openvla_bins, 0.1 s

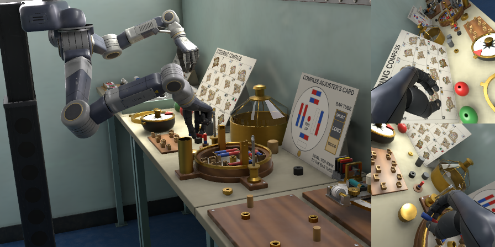R 33 32 1744, 9 95 30, 58 -29 76, 7, tips 15 36 124, 23 57 125, 6 58 125, -10 41 57, -22 41 52. L 3 -232 2348, 6 96 26, -60 -17 78, 16, tips 15 -31 125, 24 -62 125, 6 -62 125, -10 -40 66, -22 -39 59. Base. Camera 588, -6 -96 -26

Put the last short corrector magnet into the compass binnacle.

135 131 116 128 149 135 0 128 128 128 128 128 128 128 128 128 128 129 127 128 128 128 128 128 128 128 128 128 43 128 128 128 128 128 128 128 128 128 128 128 128 128 128 128 128 128 128
